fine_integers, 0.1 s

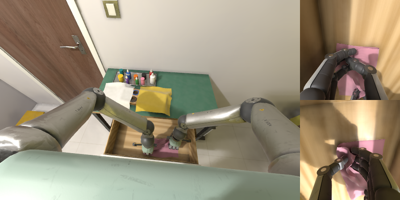R 335 -140 637, -1 0 -100, -100 1 1, 8, tips 0 -14 144, 23 12 146, 0 12 146, -23 10 145. L 281 31 639, -1 -1 -100, 100 -1 -1, 0, tips 0 -3 140, 23 6 141, 0 -16 149, -23 7 141. Base. Head 5 56. Camera 125 6 1490, 56 5 -83, 9 -100 0
33487,-14011,63673,22090,-22257,-99,836,0,-1366,14430,2303,1211,14647,0,1240,14606,-2303,989,14526,28121,3052,63901,-22291,-22113,266,0,0,-325,14033,2303,599,14138,0,-1619,14932,-2303,713,14091,0,0,0,884,9768

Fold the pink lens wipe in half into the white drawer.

33154,-14071,63502,22084,-22232,-98,2123,0,-2228,14531,2303,1575,14643,0,1908,14706,-2303,2160,14724,28127,3062,63837,-22294,-22120,254,0,0,-1611,13157,2303,607,14142,0,712,13971,-2303,658,14072,-8,17,3,879,9767
